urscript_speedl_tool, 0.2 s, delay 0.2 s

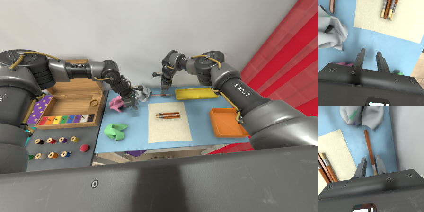R 23 626 548, -21 98 3, -2 -4 100, 27. L -149 587 381, 22 97 1, 6 0 -100, 33. Base. Head -5 57. Camera 688, 0 84 54, 100 0 0

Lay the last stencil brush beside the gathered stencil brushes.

speedl(in_tool([-0.009, 0.002, 0.074, 0.00, 0.00, 0.04]), a=5) # right
rq_move(192) # right
speedl(in_tool([0.000, 0.000, 0.000, 0.00, 0.00, 0.00]), a=5) # left
rq_move(179) # left
set_base([0.000, 0.000, 0.00])
set_head([0.00, 0.00])
